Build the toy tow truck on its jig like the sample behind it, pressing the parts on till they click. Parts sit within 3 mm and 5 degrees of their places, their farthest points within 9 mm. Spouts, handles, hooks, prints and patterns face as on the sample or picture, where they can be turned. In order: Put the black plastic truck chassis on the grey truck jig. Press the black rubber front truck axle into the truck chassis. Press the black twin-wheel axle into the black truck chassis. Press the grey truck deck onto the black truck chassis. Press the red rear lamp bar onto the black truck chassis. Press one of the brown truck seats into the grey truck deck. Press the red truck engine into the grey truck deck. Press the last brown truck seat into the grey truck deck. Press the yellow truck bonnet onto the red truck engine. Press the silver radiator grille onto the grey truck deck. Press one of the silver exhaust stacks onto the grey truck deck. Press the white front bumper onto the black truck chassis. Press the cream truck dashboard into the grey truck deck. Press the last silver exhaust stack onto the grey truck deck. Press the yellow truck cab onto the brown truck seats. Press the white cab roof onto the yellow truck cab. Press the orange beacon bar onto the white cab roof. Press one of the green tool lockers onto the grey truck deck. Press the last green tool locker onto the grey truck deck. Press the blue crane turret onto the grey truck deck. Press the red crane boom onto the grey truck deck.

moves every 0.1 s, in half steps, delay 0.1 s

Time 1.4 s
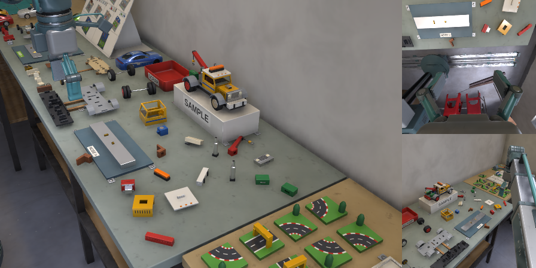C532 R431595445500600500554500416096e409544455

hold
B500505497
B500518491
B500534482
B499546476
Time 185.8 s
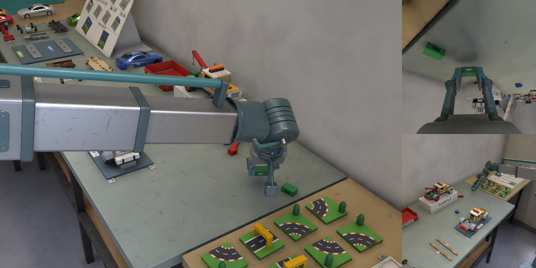C532 R534643449502585553400505496031e510590409

R366400568492444432500
R352418574487438423500
R344450577483434419500
R343472579479434417500
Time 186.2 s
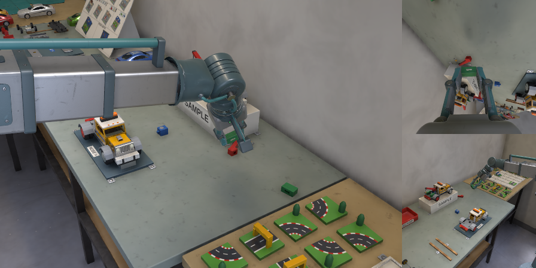C532 R514626459517584552414538467031e483575417

R342490578476434420500
R342496578471436420500
R342500578467438420500
R341502580462440420500
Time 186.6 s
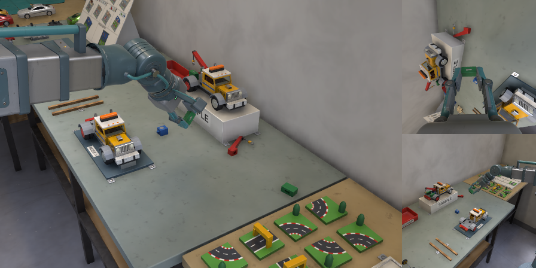C532 R488623472537578550458562434031e449574427

R343500581457442422500
R343500581454444423500
R345500580450446423500
R348500579450450423500
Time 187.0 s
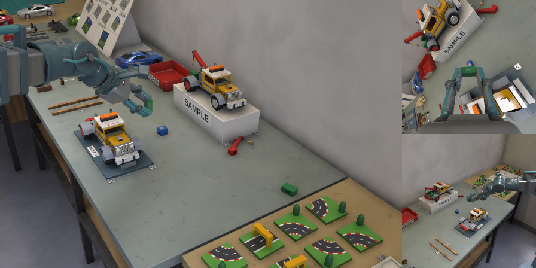C532 R461623485554569548511551414031e418579437

R365500571453458431500
R386500559458466443500
R420500542469476459500
R450502525481484475500
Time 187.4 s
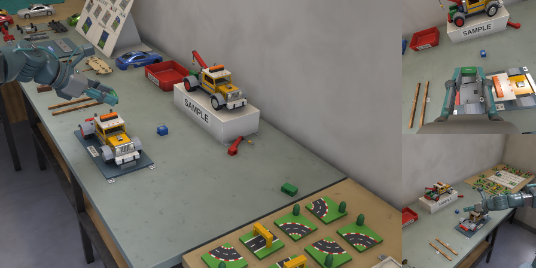C532 R437624497568557546547514413031e393584448

R476516513490492489500
R489536504
R497558501
R500574500
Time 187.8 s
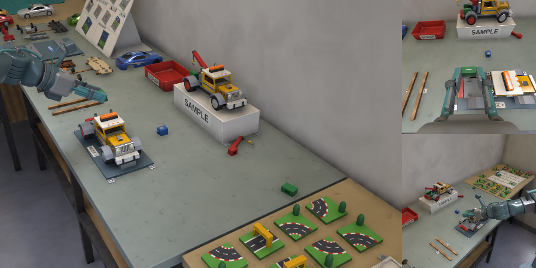C532 R431626501571554546554500416031e386588451

R500568500
R500552500
R500530500
hold
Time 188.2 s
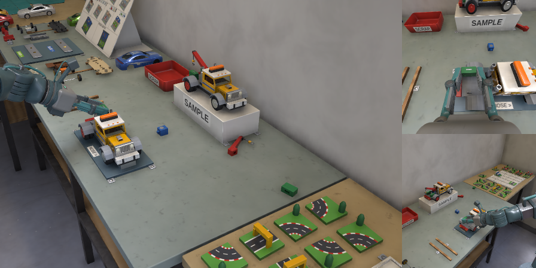C532 R431637501571553546554500416031e386597452

hold
hold
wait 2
R501502503501500498500
R501504503
